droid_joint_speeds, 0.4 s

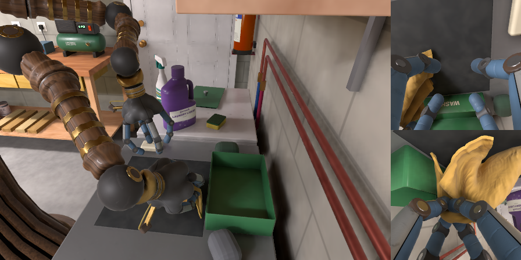R joints -38 81 114 70 142 86 21, 868 37 116, 26 75 -61, -45 65 61, 9, tips 0 -24 185, 8 -14 178, -3 4 174, -11 -5 181. L joints 46 81 -102 110 65 -75 20, 697 173 131, 22 -2 -97, -66 74 -17, 72, tips 0 46 179, 45 -1 179, -2 -46 179, -46 1 179. Torso joints 434. Base. Camera 1006 -459 610, -21 82 -52, 97 25 0

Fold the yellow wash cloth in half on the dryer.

[0.00, 0.00, 0.00, 0.00, 0.00, 0.00, 0.00, 1.00, 0.000, 0.000, 0.000, 0.000, 0.000, 0.000, 0.000, 0.000, 0.000, 0.000, 0.000, 0.000, 0.15, -0.03, -0.12, 0.09, -0.32, 0.35, -0.35, 0.64, 0.000, -0.003, 0.001, -0.003, 0.003, 0.000, 0.002, 0.002, 0.000, 0.003, -0.003, 0.000, 0.000, 0.000, 0.000, 0.000]
